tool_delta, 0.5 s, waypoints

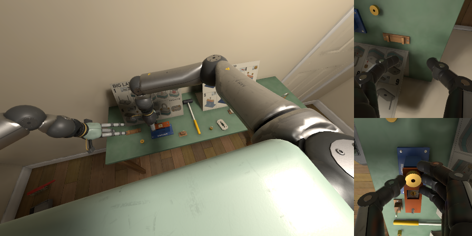R -146 641 336, 0 100 0, -32 0 95, 21, tips 0 -20 145, 23 15 146, 0 19 147, -23 16 146. L -371 581 253, 12 95 29, -96 18 -20, 44, tips 0 31 145, 23 -103 129, 0 -30 147, -23 -103 129. Base. Head -16 58. Camera 1600, 0 85 52, 100 0 0

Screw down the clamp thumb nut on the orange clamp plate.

R500500500500499442503t500499500i500502500m500501500r500501500 L500500500500500500501t500500500i500500500m500500500r500500500 B500500500 E501500
